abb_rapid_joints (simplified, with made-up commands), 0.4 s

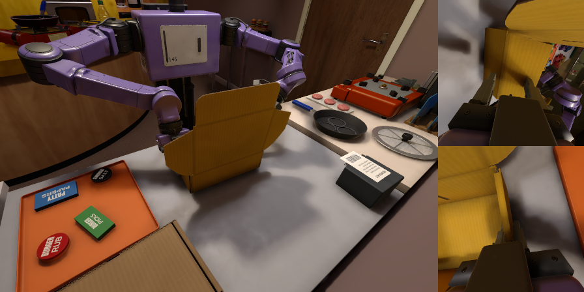R joints 84 53 79 110 -100 -77 89, 545 -197 24, 41 0 -91, -1 -100 0, 13. L joints 75 44 100 92 -48 -68 56, 542 53 115, 1 -71 -71, 0 -71 71, 64. Torso joints 707. Base. Camera 981 -323 467, -68 40 -62, 49 87 4
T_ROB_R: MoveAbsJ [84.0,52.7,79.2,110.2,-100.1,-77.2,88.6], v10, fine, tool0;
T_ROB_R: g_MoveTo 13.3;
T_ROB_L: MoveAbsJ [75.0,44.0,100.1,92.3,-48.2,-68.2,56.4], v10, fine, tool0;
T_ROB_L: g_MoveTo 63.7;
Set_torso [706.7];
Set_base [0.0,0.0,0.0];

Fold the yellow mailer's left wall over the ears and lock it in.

T_ROB_R: MoveAbsJ [83.6,53.0,79.2,110.5,-101.5,-76.1,88.2], v10, fine, tool0;
T_ROB_R: g_MoveTo 4.6;
T_ROB_L: MoveAbsJ [82.5,39.5,88.6,98.8,-75.0,-63.1,77.9], v150, fine, tool0;
T_ROB_L: g_MoveTo 72.7;
